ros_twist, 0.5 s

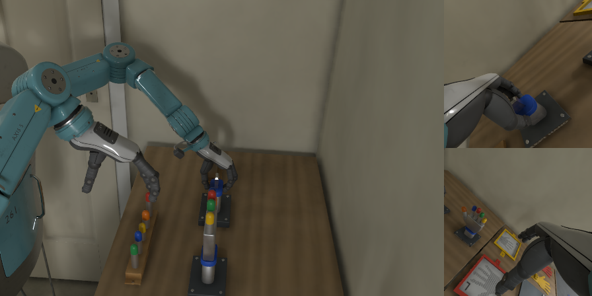R 437 -174 1209, 0 0 -100, 100 0 0, 96, tips 15 -12 123, 21 106 124, 4 106 125. L 595 275 899, -2 -1 -100, -100 0 2, 36, tips 15 -19 125, 24 -70 125, 6 -71 125. Camera 627 -861 1735, -2 85 -53, 100 5 4

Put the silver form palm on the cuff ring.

right_twist: {linear: {x: 0.000, y: 0.000, z: 0.000}, angular: {x: 0.00, y: 0.00, z: 0.00}}
right_gripper: {position: 0.096}
right_thumb: {thumb_x: 0.000, thumb_y: 0.000, thumb_z: 0.000}
right_index: {index_x: 0.000, index_y: 0.000, index_z: 0.000}
right_middle: {middle_x: 0.000, middle_y: 0.000, middle_z: 0.000}
left_twist: {linear: {x: -0.003, y: 0.020, z: 0.107}, angular: {x: 0.00, y: 0.00, z: 0.24}}
left_gripper: {position: 0.070}
left_thumb: {thumb_x: 0.000, thumb_y: 0.037, thumb_z: 0.000}
left_index: {index_x: 0.000, index_y: -0.043, index_z: 0.000}
left_middle: {middle_x: 0.000, middle_y: -0.040, middle_z: 0.000}
